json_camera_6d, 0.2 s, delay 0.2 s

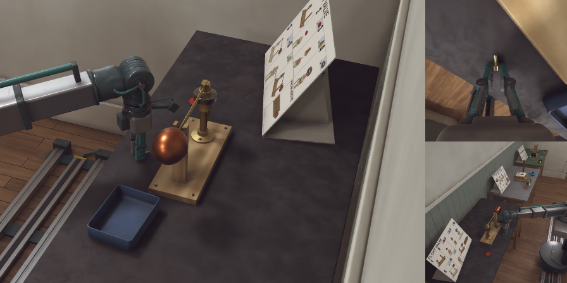R -186 26 1666, -5 77 63, 46 58 -67, 11. Camera 1092, 5 -78 -63
{"arm": {"position": [-0.186, 0.026, 1.666], "rotation": [0.885, -0.257, 0.388, 0.463, 0.577, -0.673], "gripper": 0.011}}

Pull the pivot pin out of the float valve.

{"arm": {"position": [-0.186, 0.027, 1.667], "rotation": [0.885, -0.254, 0.390, 0.463, 0.573, -0.677], "gripper": 0.029}}
